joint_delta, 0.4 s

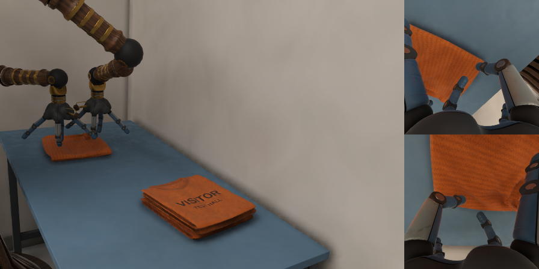R joints 46 56 -117 97 49 -67 37, 569 -121 892, 7 7 -100, 87 48 9, 45, tips 0 -32 179, 143 0 160, 0 32 179, -146 0 158. L joints 27 25 -105 103 20 -98 124, 350 -109 899, 6 6 -100, -74 -67 -8, 34, tips 0 27 179, 146 0 157, 0 -26 179, -146 0 157. Torso joints 613. Base. Camera -816 -1441 1489, 84 45 -30, 49 -87 7

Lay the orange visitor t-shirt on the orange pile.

R583533431541501550399501t500500500i503500498m500500500r499500500 L478497499475482518513501t500500500i500500500m500500500r500500500 B500500500
